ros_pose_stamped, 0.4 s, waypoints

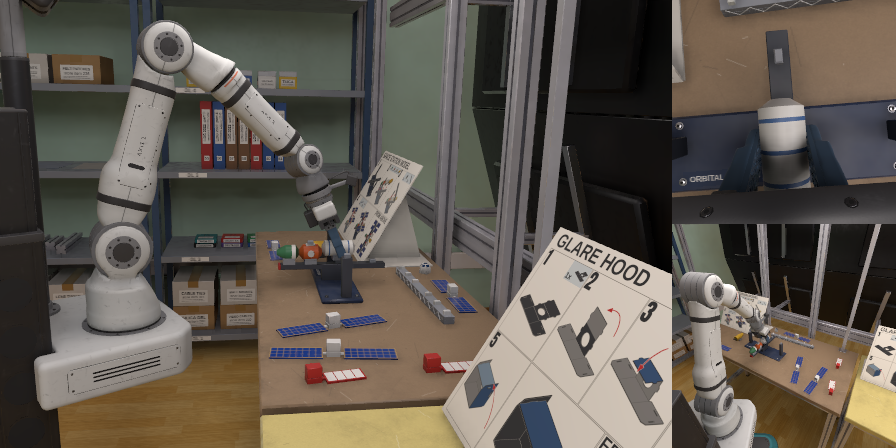R 521 -130 82, 33 -20 -92, -49 -87 1, 35. Base. Camera -297 -1170 429, 60 77 -21, 79 -61 2
pose: {position: {x: 0.5207, y: -0.1301, z: 0.0817}, orientation: {x: 0.948, y: -0.249, z: 0.188, w: 0.054}}
gripper: {position: 0.0345}
base: {forward: 0.0000, left: 0.0000, turn_left: 0.000}

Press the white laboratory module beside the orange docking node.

pose: {position: {x: 0.5212, y: -0.1306, z: 0.0757}, orientation: {x: 0.948, y: -0.250, z: 0.189, w: 0.054}}
gripper: {position: 0.0011}
